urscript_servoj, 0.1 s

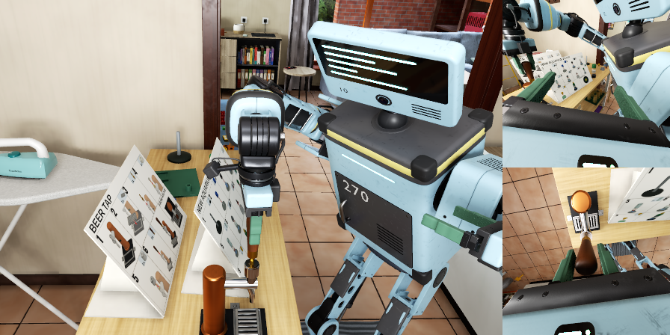R joints 140 -2 -102 59 -60 94 86, 528 35 299, 0 0 -100, -46 -89 0, 41. L joints 28 50 41 134 -33 79 -39, 258 268 376, 3 -100 -7, -98 -1 -21, 110. Torso joints 446. Base. Camera 904 540 783, -51 -71 -48, -82 57 4
servoj([2.4390, -0.0311, -1.7810, 1.0289, -1.0456, 1.6418, 1.5041]) # right
rq_move(161) # right
servoj([0.4947, 0.8811, 0.7096, 2.3308, -0.5776, 1.3868, -0.6879]) # left
rq_move(0) # left
set_torso([0.446])
set_base([0.000, 0.000, 0.0000])

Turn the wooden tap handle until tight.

servoj([2.4069, -0.0243, -1.7218, 1.0332, -1.1029, 1.6703, 1.0587]) # right
set_base([0.000, 0.000, 0.0001])
